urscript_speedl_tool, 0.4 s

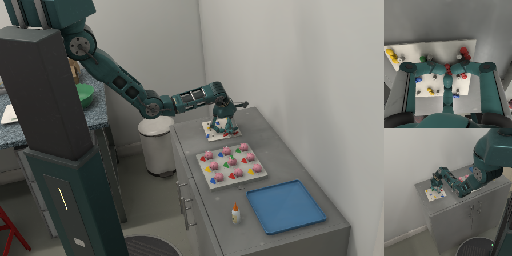R 47 938 1431, 0 100 0, -40 0 -92, 12, tips 0 -14 135, 13 7 136, -12 7 135. Base. Camera 943, -6 53 84, 99 11 0

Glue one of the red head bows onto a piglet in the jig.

speedl(in_tool([0.000, 0.000, -0.027, 0.02, 0.09, -0.09]), a=5)
rq_move(239)
set_thumb([0.000, 0.000, 0.000])
set_index([0.000, 0.000, 0.000])
set_middle([0.000, 0.000, 0.000])
set_base([0.000, 0.000, 0.000])
